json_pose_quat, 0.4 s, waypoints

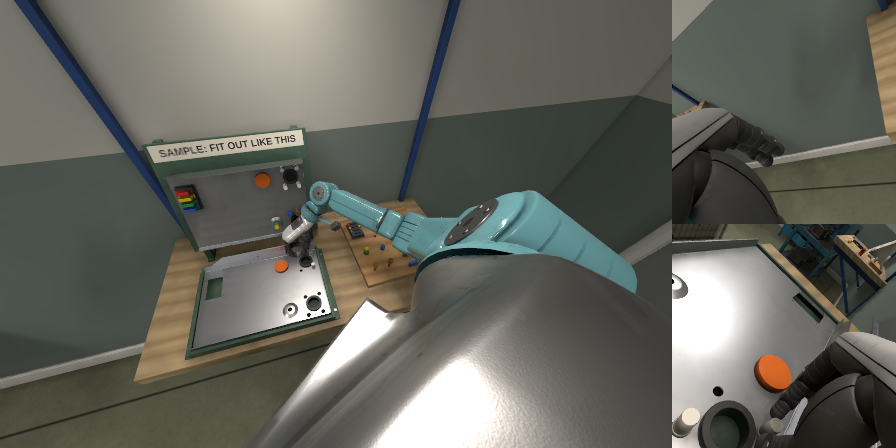R 460 -316 46, -4 5 -100, 49 87 2, 8, tips 15 29 124, 16 60 125, 6 45 63. L 362 302 255, 0 0 -100, -100 0 0, 96, tips 15 12 123, 21 -106 124, 4 -106 125. Base. Head -50 46. Camera 84 -61 633, 45 -53 -72, -76 -65 0
{"right": {"position": [0.460, -0.316, 0.046], "rotation": [0.024, -0.252, -0.967, -0.017], "gripper": 0.008, "thumb": [0.015, 0.029, 0.124], "index": [0.016, 0.060, 0.125], "middle": [0.006, 0.045, 0.063]}, "left": {"position": [0.362, 0.302, 0.255], "rotation": [0.001, 0.707, -0.707, -0.001], "gripper": 0.096, "thumb": [0.015, 0.012, 0.123], "index": [0.021, -0.106, 0.124], "middle": [0.004, -0.106, 0.125]}, "base": [0.000, 0.000, 0.000], "head": [-0.869, 0.804]}

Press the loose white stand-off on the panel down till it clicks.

{"right": {"position": [0.464, -0.308, 0.062], "rotation": [0.002, -0.252, -0.968, -0.001], "gripper": 0.011, "index": [0.015, 0.065, 0.125], "middle": [0.006, 0.045, 0.071]}}
